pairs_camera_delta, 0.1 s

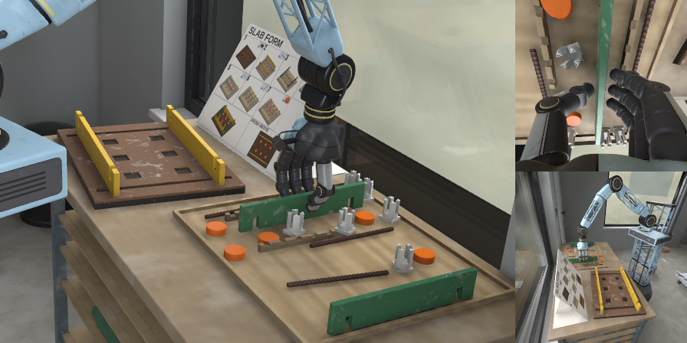R 97 50 1705, -12 88 47, -51 -46 73, 24, tips 0 -25 176, 30 23 178, 0 23 178, -30 22 178. Camera 1556, 6 -92 -39

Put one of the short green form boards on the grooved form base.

position x=+0 y=+0 z=+0 grip=-3 thumb thumb_x=+0 thumb_y=+2 thumb_z=+0 index index_x=+0 index_y=-3 index_z=+0 middle middle_x=+0 middle_y=-3 middle_z=+0 ring ring_x=+0 ring_y=-2 ring_z=+0
